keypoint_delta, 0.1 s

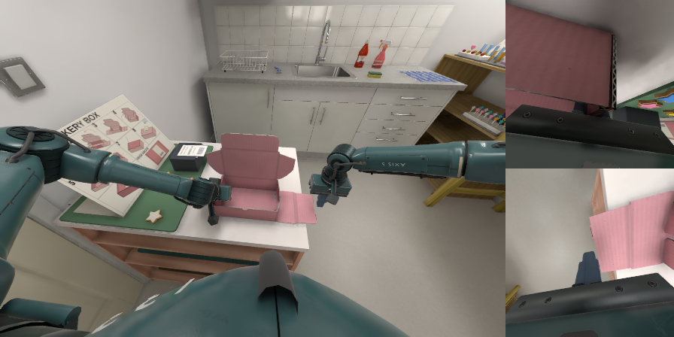R 238 497 348, 0 100 1, -99 0 12, 0. L -120 509 406, 7 78 62, -99 1 11, 9. Base. Head 6 43. Camera 538, 0 69 73, 100 0 0

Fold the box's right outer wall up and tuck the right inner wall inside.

R505513500501499498501499498 L500501500504499499495499500 B500500500
